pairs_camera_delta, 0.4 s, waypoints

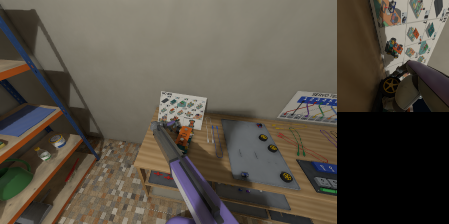R 81 155 1098, 75 60 27, 40 -74 54, 51, tips 15 14 122, 23 80 123, 7 80 123, -8 29 64, -17 31 57. Base. Camera 1679, 0 -76 -65

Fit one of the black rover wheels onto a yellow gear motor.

position x=+2 y=+0 z=-1 grip=-6 thumb thumb_x=-1 thumb_y=+0 thumb_z=+0 index index_x=+0 index_y=+1 index_z=+0 middle middle_x=+0 middle_y=+1 middle_z=+0 ring ring_x=+0 ring_y=+0 ring_z=+1 little little_x=+1 little_y=+0 little_z=+0 | base forward=-1 left=+1 turn_left=+0.0
